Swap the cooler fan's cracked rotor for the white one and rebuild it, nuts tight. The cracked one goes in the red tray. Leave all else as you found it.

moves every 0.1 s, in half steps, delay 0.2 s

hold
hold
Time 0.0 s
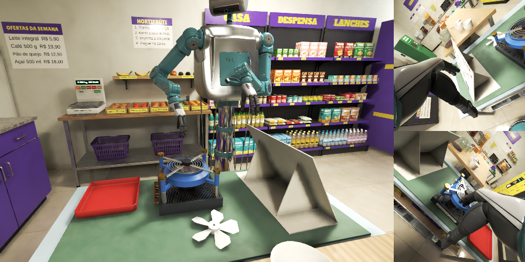C516 R479570495500600500530500405096t515488623i524605624m506606625e439503580 L565546499500600500469500595096t515512623i524395624m506394625e604525572

Li501500500
Li502500500m501500500
Lm502500500
hold
Li501500500
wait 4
Ri501500500
Ri502500500m501500500
Rm502500500
Rm502500500
hold
Ri501500500
hold
Ri500498501 Li500502501
Rt500505501i500491501m500494500 L512482496500510500500t500495501i500509501m500506500e525496487
R500502500t500511501i500486501m500488500 L530454493500524500500t500489501i500514501m500512500e558488468
Rt500512501i500488500m500488500 L546434489500534500500t500488501i500512500m500512500e569482464
Rt500513500i500490500m500488500 L550428487500538500500t500487500i500510500m500512500e562480468
Rt500512500i500489500m500488500 L550428487500538500500t500488500i500511500m500512500e570470461
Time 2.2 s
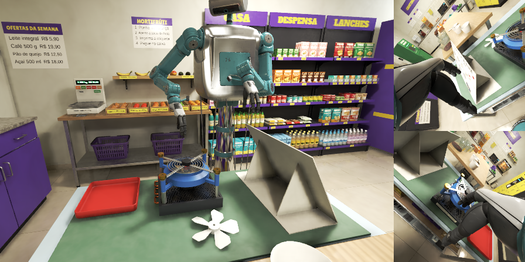C516 R479570495500600500530500405084t515496624i524593626m506597625e439503580 L569540498500600500480500598084t515504624i524407626m506403625e614523567

Rt500512500i500489500m500488500 L548428488500538500500t500488500i500511500m500512500e590454448
Rt500512500i500489500m500488500 L548426488500538500500t500488500i500511500m500512500e589446451
Rt500510500i500495500m500494500 L550428487502538499500t500490500i500505500m500505500e569450464
Rt500503500i500496500m500495500 L550428487503538501500t500497500i500504500m500505500
